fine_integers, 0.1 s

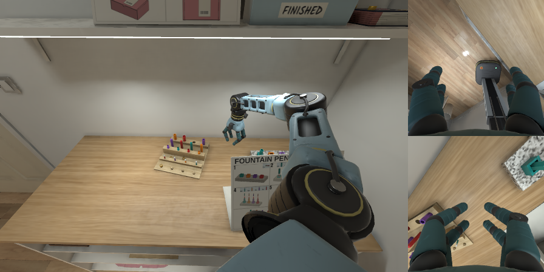R 426 -602 125, 0 3 -100, -100 -1 0, 27, tips 19 -22 131, 19 22 131, -19 21 131, -19 -21 131. L 510 214 386, 0 0 -100, 0 -100 0, 112, tips 19 66 131, 19 -66 131, -19 -66 131, -19 66 131. Base. Head -46 41. Camera 113 -62 683, 52 -54 -66, -72 -70 0
42573,-60230,12471,-22134,21983,365,2716,1858,-2160,13114,1857,2176,13107,-1857,2103,13090,-1857,-2082,13112,50952,21397,38592,-31402,-9,28,11170,1857,6610,13104,1857,-6608,13104,-1857,-6608,13104,-1857,6614,13101,0,0,0,-7986,7207

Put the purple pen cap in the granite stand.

45706,-58352,12035,-26442,17529,-849,2704,1858,-2154,13117,1857,2167,13113,-1857,2045,13121,-1857,-2113,13119,50932,21382,38598,-31415,-4,33,11170,1857,6610,13104,1857,-6608,13104,-1857,-6608,13104,-1857,6614,13101,8,4,-2,-7972,7205
